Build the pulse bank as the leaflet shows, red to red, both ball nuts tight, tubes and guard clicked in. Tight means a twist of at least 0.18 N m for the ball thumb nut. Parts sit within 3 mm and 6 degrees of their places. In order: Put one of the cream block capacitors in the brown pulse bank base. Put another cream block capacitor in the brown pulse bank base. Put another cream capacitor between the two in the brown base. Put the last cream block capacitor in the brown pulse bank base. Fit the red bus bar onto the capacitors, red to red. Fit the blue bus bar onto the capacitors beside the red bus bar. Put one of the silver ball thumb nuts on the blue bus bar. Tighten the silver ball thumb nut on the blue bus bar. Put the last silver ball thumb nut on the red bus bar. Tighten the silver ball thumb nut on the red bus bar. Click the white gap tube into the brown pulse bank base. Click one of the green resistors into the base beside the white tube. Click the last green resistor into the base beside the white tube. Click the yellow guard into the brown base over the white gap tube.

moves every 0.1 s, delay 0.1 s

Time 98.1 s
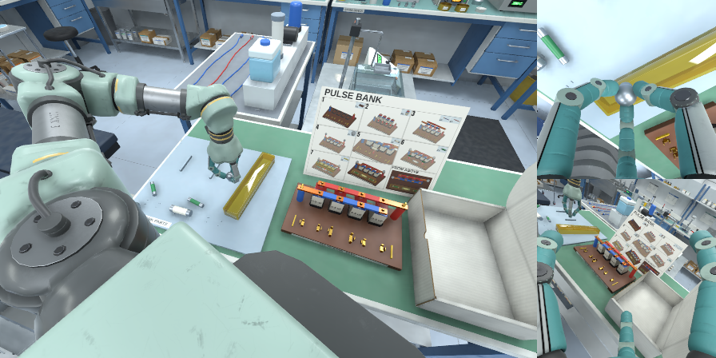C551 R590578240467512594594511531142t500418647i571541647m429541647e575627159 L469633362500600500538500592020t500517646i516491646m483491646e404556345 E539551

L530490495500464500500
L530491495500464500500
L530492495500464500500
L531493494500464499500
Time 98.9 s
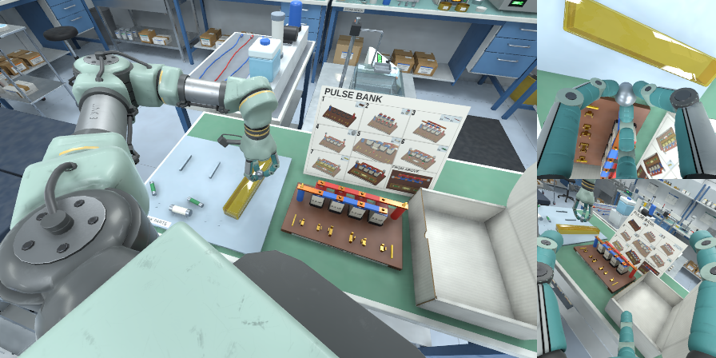C551 R590578239467512594594511531142t500418647i571541647m429541647e575627159 L492628358500600500451499587020t500517646i516491646m483491646e422558355 E539551

L533496495500464499500e532505510
L535497494501464500500e537507510
L537497494500464499500
L539498494500465499500
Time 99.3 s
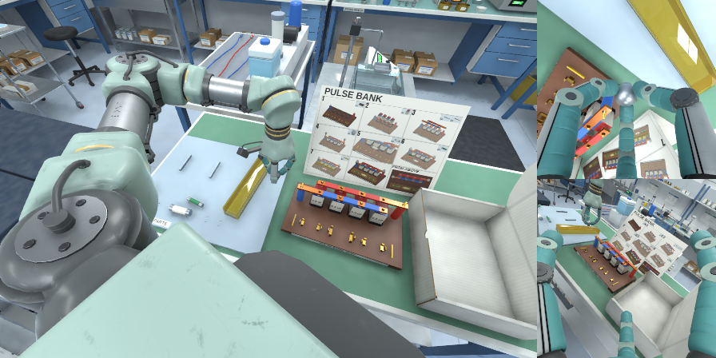C551 R590578239467512594594511531142t500418647i571541647m429541647e575627159 L504627357499600500418499557020t500517646i516491646m483491646e434560359 E539551

L540500493500467499500
L536502494500473500500
L529503495501480500500
L516503497501488500500
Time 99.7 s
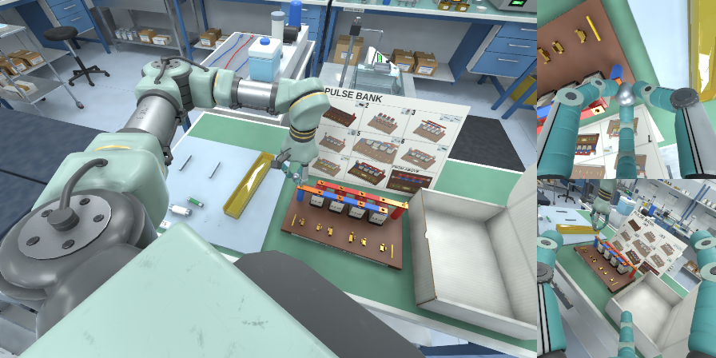C551 R590578239467512594594511531142t500418647i571541647m429541647e575627159 L518627354500600500402500520020t500517646i516491646m483491646e448563361 E539551

hold
L500499499
hold
hold
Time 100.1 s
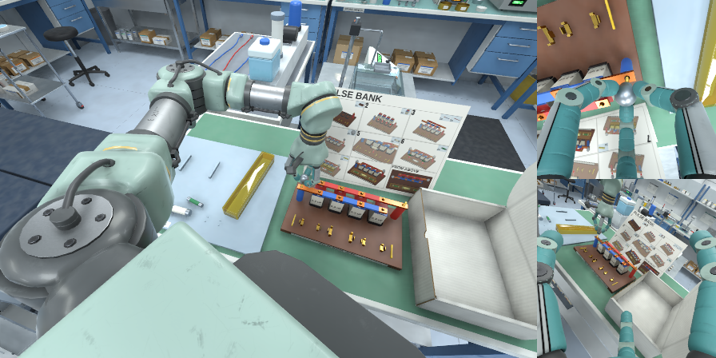C551 R590578239467512594594511531142t500418647i571541647m429541647e575627159 L522628354499600501400499509020t500517646i516491646m483491646e453565361 E539551

Li484508492m517508491
hold
hold
L498499500
hold
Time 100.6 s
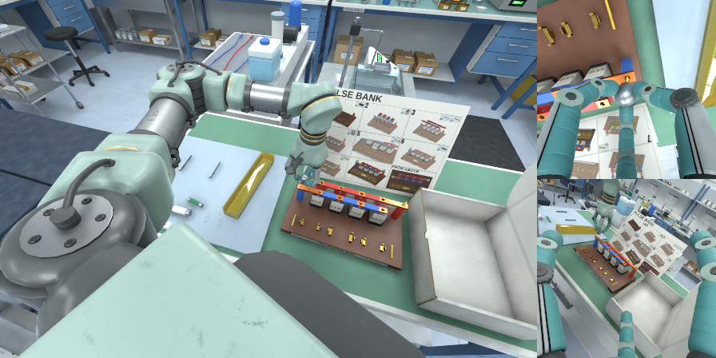C551 R590578239467512594594511531142t500418647i571541647m429541647e575627159 L522628354499600501400499510020t500517646i516490646m483490646e453565361 E539551

hold
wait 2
L499501500499500500500
L499503500
L498505500499499499500
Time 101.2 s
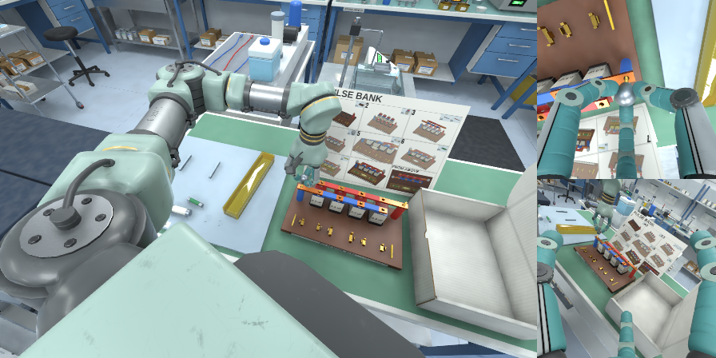C551 R590578239467512594594511531142t500418647i571541647m429541647e575627159 L522628354499600500400499510020t500517646i516490646m484490646e453565361 E539551

L499505499
L498505499
L499504499
L499504500
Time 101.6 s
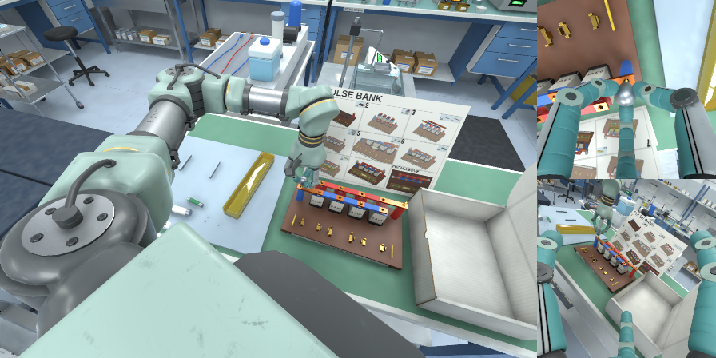C551 R590578239467512594594511531142t500418647i571541647m429541647e575627159 L522630354500600499400500509020t500517646i516490646m484490646e452567361 E539551

L499504500
L499505499
L499504499
hold
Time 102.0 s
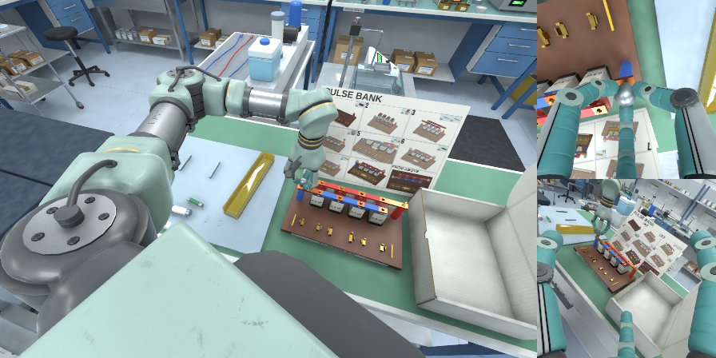C551 R590578239467512594594511531142t500418647i571541647m429541647e575627159 L522632354500600499400500509020t500517646i516490646m484490646e452568361 E539551

L500500499
hold
hold
L500500499500524500500i483508491m518508490
L500500499500547500500
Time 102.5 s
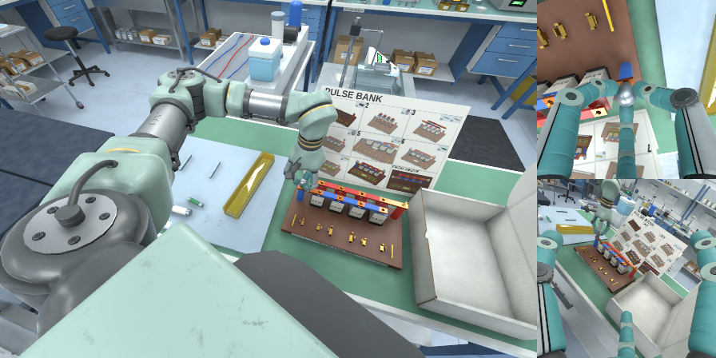C551 R590578239467512594594511531142t500418647i571541647m429541647e575627159 L522633354500600499400500509020t500517646i516491646m484490646e452568361 E539551

L500500499500563500500
L500500499500567500500
L500500499500568500500
L499500498500568500500
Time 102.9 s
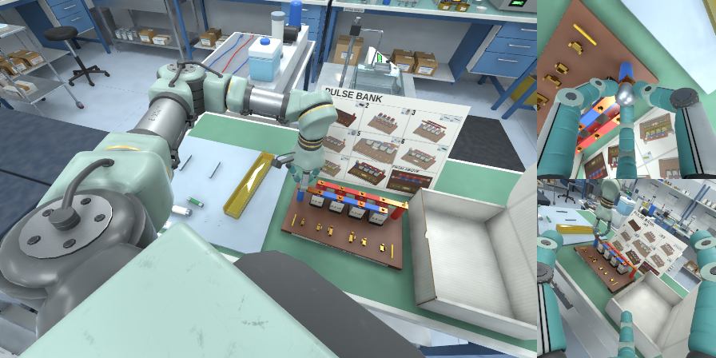C551 R590578239467512594594511531142t500418647i571541647m429541647e575627159 L522633354500600499426500567020t500517646i516490646m483491646e453564361 E539551

L499500498500568500500
L499500498500567500500e506484501
L499500498500567500500
L499500498500568500500
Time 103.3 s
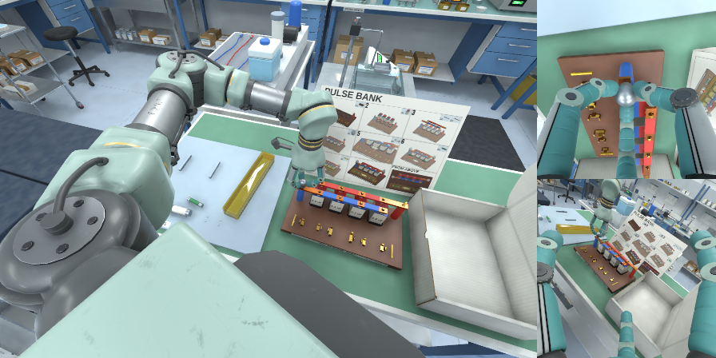C551 R590578239467512594594511531142t500418647i571541647m429541647e575627159 L522633354500600499501501600020t500517646i516490646m483491646e454559362 E539551

L499500498500568500500
L498500498500568500500
L498500498500567500500
L498500498500567500500t500488494i483509491m519506490
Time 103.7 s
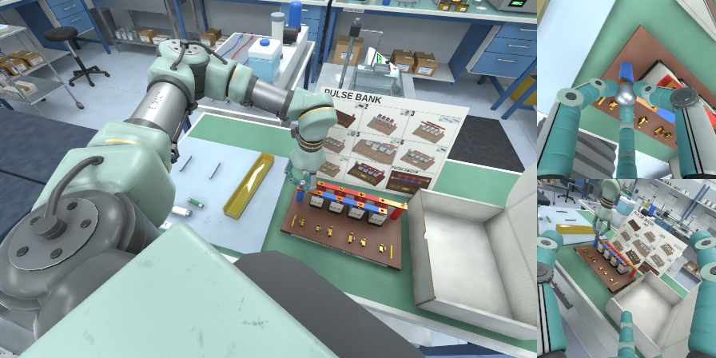C551 R590579239467512594594511531142t500418647i571541647m429541647e574627159 L522634354500600500575500566020t500517646i516490646m483491646e455555362 E539551

L498500498499567500500
L497500498499568500500
L497500499500568500500
L497500499500568500500
